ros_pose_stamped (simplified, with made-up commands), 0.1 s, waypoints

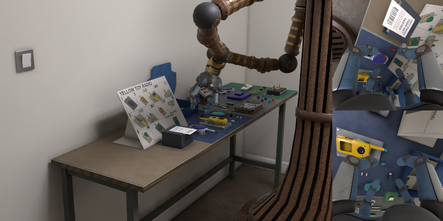R 519 100 105, 15 14 -98, 88 -47 7, 79, tips 0 -49 179, 50 0 179, 0 49 179, -49 0 179. L 391 354 167, 33 12 -94, 22 96 20, 80, tips 0 50 179, 50 0 179, 0 -50 179, -50 0 179. Base. Camera -689 2228 783, 54 -79 -28, -83 -56 -1
right_pose: {position: {x: 0.5186, y: 0.1000, z: 0.1049}, orientation: {x: -0.852, y: -0.514, z: -0.099, w: 0.020}}
right_gripper: {position: 0.0790}
right_thumb: {thumb_x: 0.0000, thumb_y: -0.0494, thumb_z: 0.1788}
right_index: {index_x: 0.0499, index_y: -0.0004, index_z: 0.1788}
right_middle: {middle_x: 0.0003, middle_y: 0.0493, middle_z: 0.1787}
right_ring: {ring_x: -0.0492, ring_y: 0.0003, ring_z: 0.1786}
left_pose: {position: {x: 0.3911, y: 0.3535, z: 0.1674}, orientation: {x: 0.125, y: 0.976, z: 0.081, w: 0.158}}
left_gripper: {position: 0.0798}
left_thumb: {thumb_x: 0.0000, thumb_y: 0.0497, thumb_z: 0.1789}
left_index: {index_x: 0.0496, index_y: 0.0004, index_z: 0.1789}
left_middle: {middle_x: -0.0001, middle_y: -0.0497, middle_z: 0.1790}
left_ring: {ring_x: -0.0497, ring_y: -0.0002, ring_z: 0.1789}
base: {forward: 0.0000, left: 0.0000, turn_left: 0.000}

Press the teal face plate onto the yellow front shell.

right_pose: {position: {x: 0.5136, y: 0.0755, z: 0.1062}, orientation: {x: -0.740, y: -0.667, z: -0.087, w: -0.001}}
right_thumb: {thumb_x: 0.0000, thumb_y: -0.0495, thumb_z: 0.1787}
right_index: {index_x: 0.0500, index_y: -0.0004, index_z: 0.1787}
right_middle: {middle_x: 0.0003, middle_y: 0.0494, middle_z: 0.1786}
right_ring: {ring_x: -0.0494, ring_y: 0.0003, ring_z: 0.1786}
left_pose: {position: {x: 0.3907, y: 0.3533, z: 0.1675}, orientation: {x: 0.118, y: 0.976, z: 0.082, w: 0.161}}
left_gripper: {position: 0.0795}
left_thumb: {thumb_x: 0.0000, thumb_y: 0.0490, thumb_z: 0.1788}
left_index: {index_x: 0.0493, index_y: 0.0005, index_z: 0.1788}
left_middle: {middle_x: -0.0001, middle_y: -0.0494, middle_z: 0.1789}
left_ring: {ring_x: -0.0498, ring_y: -0.0001, ring_z: 0.1788}
base: {forward: 0.0001, left: -0.0004, turn_left: 0.000}
